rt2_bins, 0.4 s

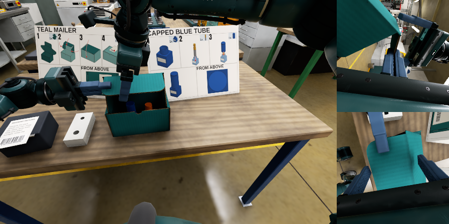R 491 57 203, 21 31 -93, 97 3 23, 100. L 481 100 196, 0 -100 0, -15 0 99, 2. Base. Camera 113 -12 406, 75 -11 -65, -14 -99 0

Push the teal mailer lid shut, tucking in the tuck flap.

0 132 129 127 128 130 128 58 128 128 113 127 61 129 255 128 128 128
